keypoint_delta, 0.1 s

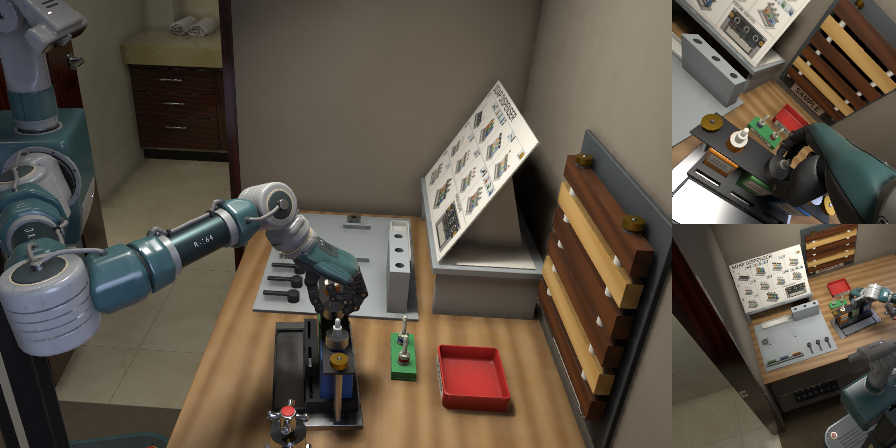R 10 600 833, 1 100 0, 100 -1 9, 30, tips 15 24 125, 24 71 125, 6 69 126, -10 40 66, -22 39 60. Base. Camera 750, 1 47 88, 100 -2 0

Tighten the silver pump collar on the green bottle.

R500500501516500502483500499t502515495i499493498m499494497r500500498l501500498 B500500500
